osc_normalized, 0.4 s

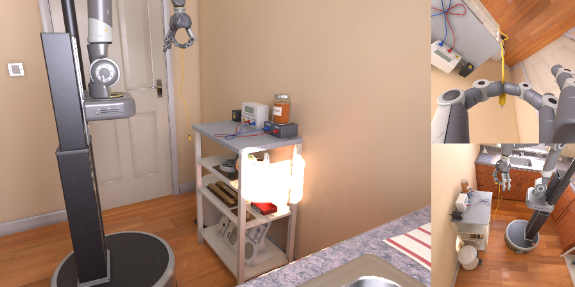R 465 265 1317, 12 25 -96, -82 57 4, 0, tips 0 -11 158, 30 95 176, 0 10 160, -30 95 176. Base. Camera 68 -1358 1292, 32 90 -30, 94 -34 -1

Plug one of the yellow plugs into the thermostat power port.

[0.294, 0.145, 0.497, 0.132, -0.106, -0.130, 1.00, 0.000, 0.000, 0.000, 0.000, 0.000, 0.000, 0.000, 0.000, 0.000, 0.000, 0.000, 0.000, 0.000, 0.000, 0.000]
